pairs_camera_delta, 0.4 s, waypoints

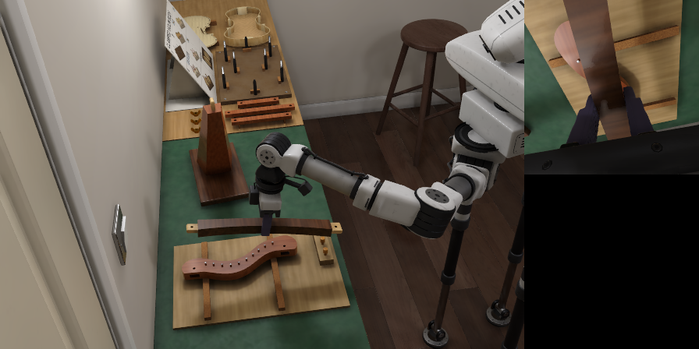R 7 125 1469, -9 81 59, 9 59 -80, 30. Camera 1166, -7 -78 -62

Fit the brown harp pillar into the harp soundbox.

position x=+13 y=-135 z=+63 rotation rx=-3.1 ry=-12.2 rz=+14.8 grip=-30
